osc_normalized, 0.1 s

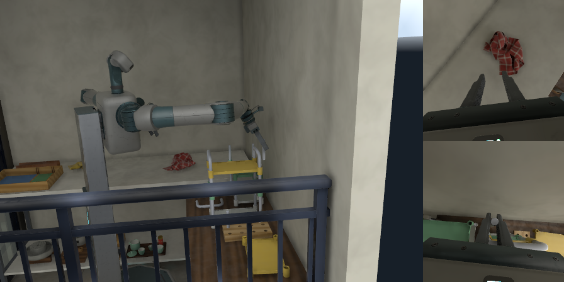R 749 -311 382, 44 -20 -87, -41 -91 0, 15. L 370 547 324, 40 17 -90, 41 -91 0, 46. Base. Camera -283 -1939 972, 39 88 -27, 91 -41 -5

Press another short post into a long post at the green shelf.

[0.042, 0.108, -0.086, -0.004, -0.002, -0.063, 1.00, 0.000, 0.002, -0.001, 0.000, 0.000, 0.000, 0.28, 0.000, 0.000, 0.000]
